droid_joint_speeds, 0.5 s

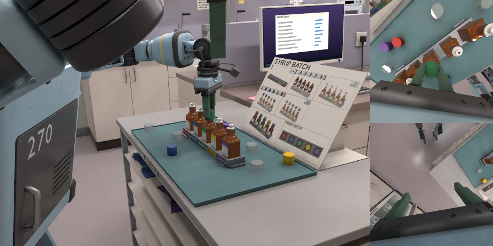R joints 125 18 -73 84 -69 115 -107, 425 -75 400, 0 0 -100, 0 100 0, 110. L joints 85 81 -70 107 -92 93 3, 393 470 130, 0 0 -100, -38 -93 0, 31. Torso joints 495. Base. Camera 424 -631 457, -10 95 -31, 100 9 -5

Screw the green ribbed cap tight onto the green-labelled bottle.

[0.00, 0.00, 0.00, 0.00, 0.00, 0.00, 0.00, 0.00, -0.07, 0.00, 0.07, -0.01, -0.01, 0.01, -2.08, 0.81, 0.000, 0.000, 0.000, 0.000]
